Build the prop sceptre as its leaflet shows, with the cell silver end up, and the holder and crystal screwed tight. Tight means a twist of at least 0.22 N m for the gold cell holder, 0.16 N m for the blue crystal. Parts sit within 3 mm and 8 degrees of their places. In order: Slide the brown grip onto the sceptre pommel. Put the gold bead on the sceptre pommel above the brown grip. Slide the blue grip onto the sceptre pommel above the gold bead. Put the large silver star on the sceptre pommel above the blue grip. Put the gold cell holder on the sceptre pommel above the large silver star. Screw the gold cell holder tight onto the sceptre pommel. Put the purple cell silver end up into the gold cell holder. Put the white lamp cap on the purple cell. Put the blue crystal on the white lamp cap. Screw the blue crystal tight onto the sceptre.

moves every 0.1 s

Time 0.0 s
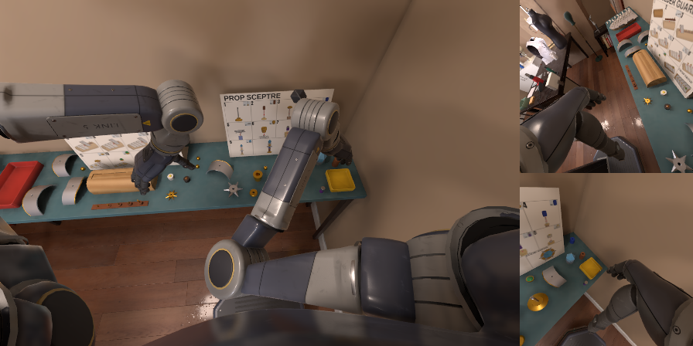C558 R543623335488599505593509537096t515488623i521606624m504606625r487607622l472604602e491604260 L441616318506599512595491530096t515512623i521394624m504394625r487393622l472396602e400539290

R501500499 L501499499
Le498507501
Le494516501
Le494522502
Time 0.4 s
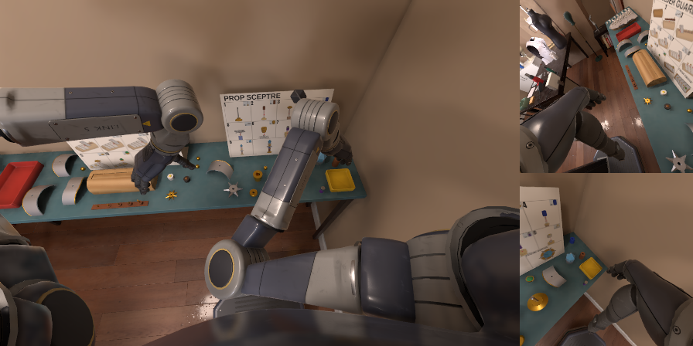C558 R543623335488599505593509537096t515488623i521606624m504606625r487607622l472604602e491604261 L441616318506599511595491529096t515512623i521394624m504394625r487393622l472396602e399542290

hold
Le499508501
hold
hold
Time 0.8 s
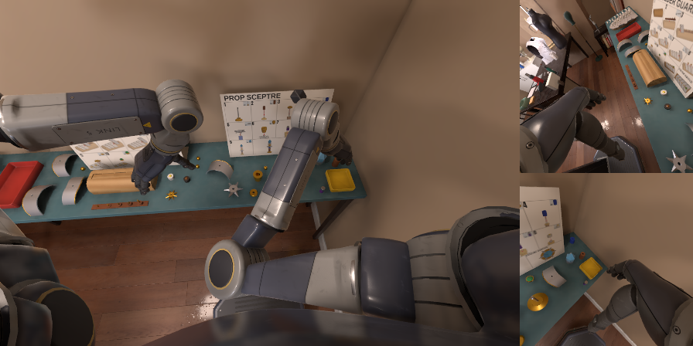C558 R543623335488599505593509537096t515488623i521606624m504606625r487607622l472604602e491604260 L441616318506599512595491530096t515512623i521394624m504394625r487393622l472396602e397547291

hold
hold
B503504494
B510513482
B519524466
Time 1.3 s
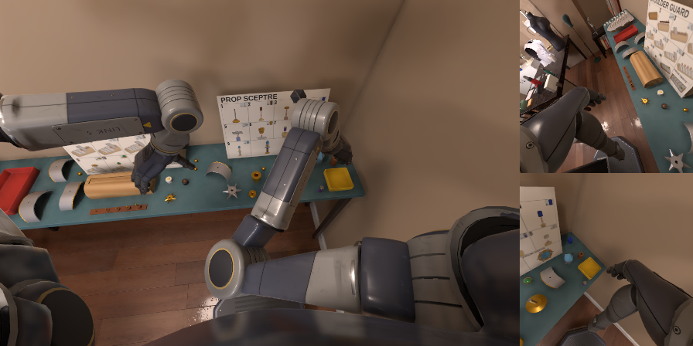C558 R543623335488599505593510537096t515488623i521606624m504606625r487607622l472604602e489604262 L440615319506599512595491530096t515512623i521394624m504394625r487393622l472396602e396547292

B527534452
B534541441
B537545436
B537545436
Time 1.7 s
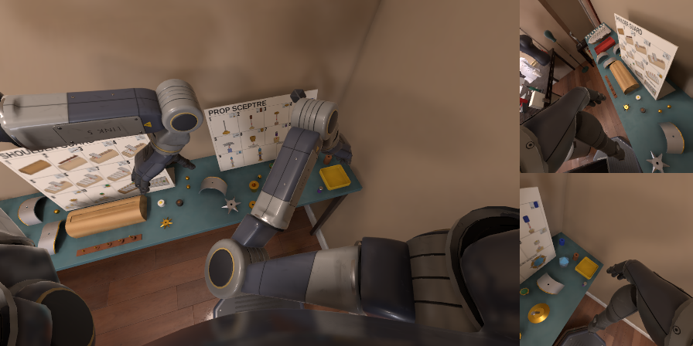C558 R544623335488599505593509537096t515488623i521606624m504606625r487607622l472604602e494604259 L441616319506599511595491530096t515512623i521394624m504394625r487393622l472396602e400546287

B534541440
B530535448
B522527460
B513517475
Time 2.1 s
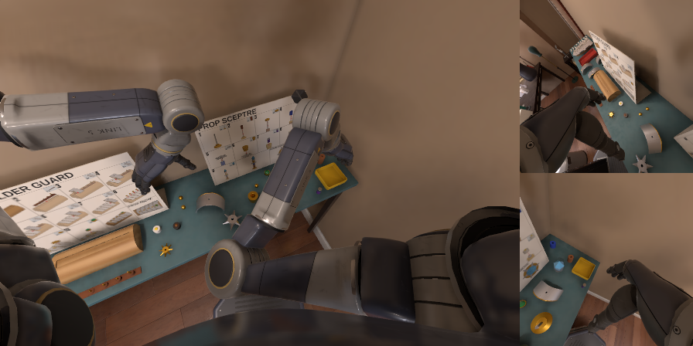C558 R544623334488599505593509537096t515488623i521606624m504606625r487607622l472604602e493604259 L442616318506599511595491530096t515512623i521394624m504394625r487393622l472396602e400546288

hold
hold
hold
hold
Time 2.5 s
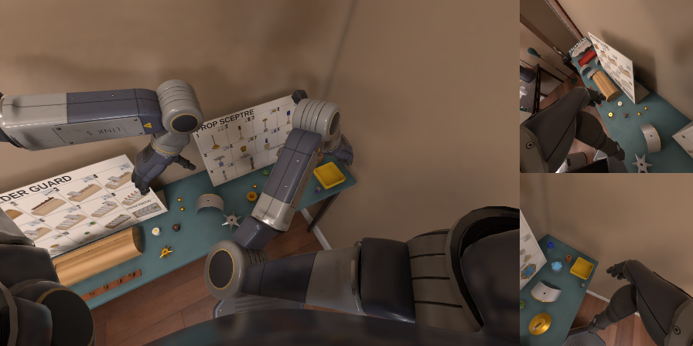C558 R543623335488599505593509537096t515488623i521606624m504606625r487607622l472604602e490604261 L441615318506599512595491529096t515512623i521394624m504394625r487393622l472396602e397546292

hold
R498500502
hold
hold
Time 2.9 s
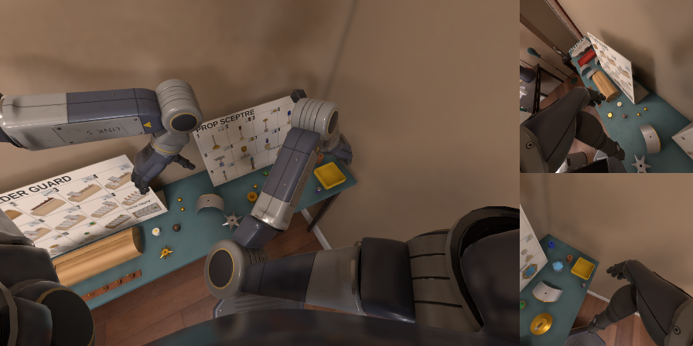C558 R543623335488599505593509537096t515488623i521606624m504606625r487607622l472604602e491604260 L441616318506599511595491530096t515512623i521394624m504394625r487393622l472396602e398546290

hold
hold
R501501499 L501500499
R501504500e500504502 L501504500e500505501
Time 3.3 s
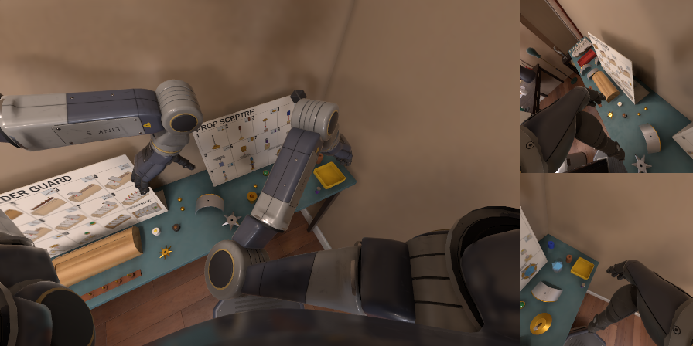C558 R543623335488599505593509537096t515488623i521606624m504606625r487607622l472604602e491604261 L441616318506599512595491530096t515512623i521394624m504394625r487393622l472396602e397546291

R500510500e500510502 L501511500e500511500
R501516499e500517501 L501516499e500517500
R501522499e501521500 L501521499e500521500
R501526499e502524498 L501526499e500524501
